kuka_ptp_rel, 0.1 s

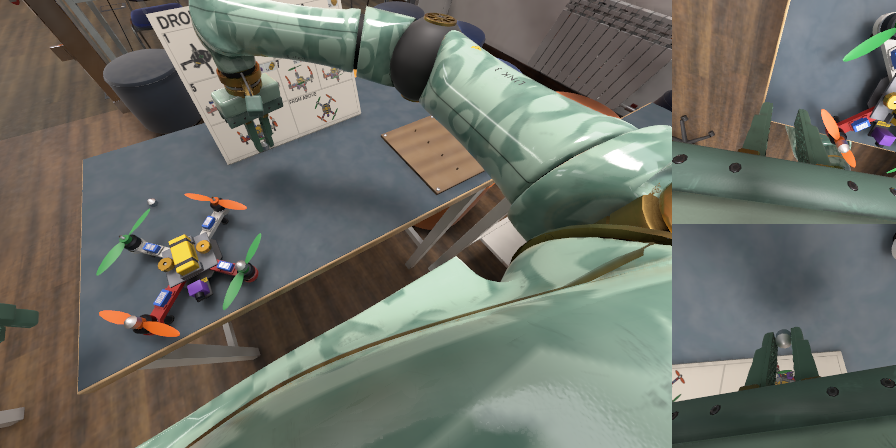R joints 97 16 -84 70 124 -115 -97, 582 -84 93, 0 0 -100, -17 99 0, 17. L joints 99 77 -81 130 134 -117 -84, 376 325 121, 1 0 -100, 6 -100 0, 26. Torso joints 278. Base. Head -29 60. Camera 150 -32 435, 44 -24 -87, -48 -88 0

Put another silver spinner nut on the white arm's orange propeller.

R: PTP_REL {A1 0.08, A2 -0.81, A3 0.43, A4 0.68, A5 0.40, A6 -0.80, A7 -1.93}
R: GRIP(7.8)
L: PTP_REL {A1 0.02, A2 -0.07, A3 -0.01, A4 -0.01, A5 0.02, A6 -0.03, A7 0.07}
